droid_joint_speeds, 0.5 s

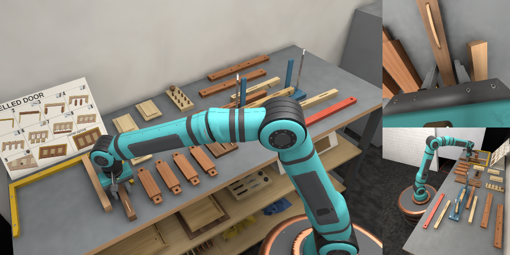R joints -61 20 89 0 71 54, 442 685 17, 0 0 -100, -12 99 0, 40. Base. Camera -309 616 915, 72 -22 -66, -35 -93 -8

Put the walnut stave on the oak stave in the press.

[0.00, -0.02, -0.02, -0.01, 0.03, 0.01, 1.00, 0.000, 0.000, 0.000]
